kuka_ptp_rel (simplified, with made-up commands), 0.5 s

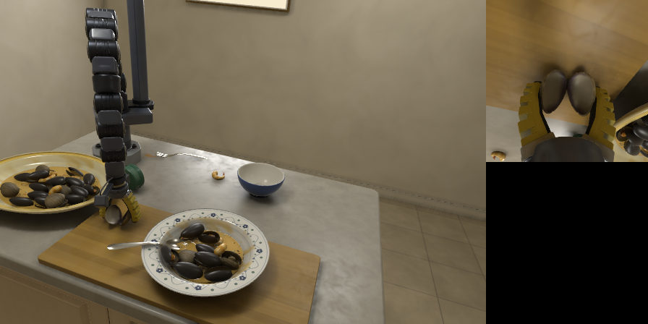R joints 6 18 0 26 1 7 25, 395 -41 39, 0 1 -100, -54 -84 -1, 59. Camera 1132 -98 558, -79 42 -45, 43 90 8

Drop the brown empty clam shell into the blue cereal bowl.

PTP_REL {A1 -7.37, A2 -4.40, A3 -1.81, A4 0.81, A5 4.54, A6 3.43, A7 5.13}
GRIP(47.9)
